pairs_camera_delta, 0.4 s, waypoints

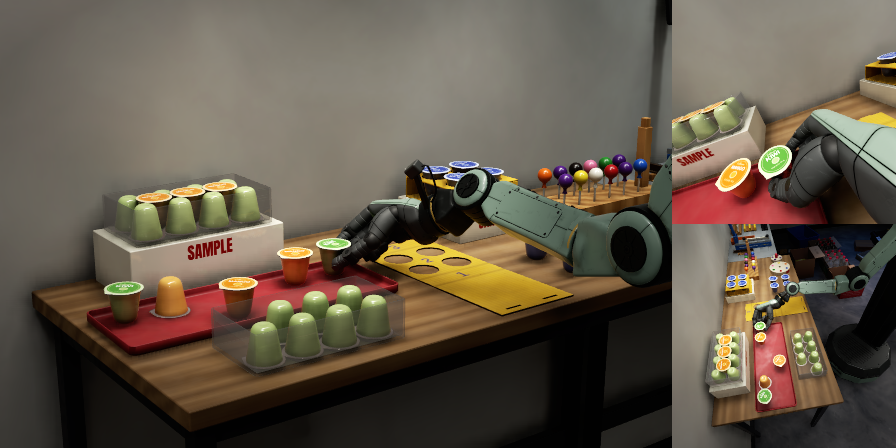R 3 50 1795, -80 60 2, -18 -27 94, 20, tips 19 28 148, 20 81 150, 8 53 86, -13 49 76. Camera 588, -1 -96 -28

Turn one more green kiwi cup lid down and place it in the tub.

position x=+15 y=-27 z=-29 rotation rx=+5.7 ry=-2.7 rz=-9.3 grip=-15 thumb thumb_x=+1 thumb_y=+11 thumb_z=-2 index index_x=+1 index_y=-11 index_z=-1 middle middle_x=+0 middle_y=+0 middle_z=-6 ring ring_x=+0 ring_y=+1 ring_z=-5
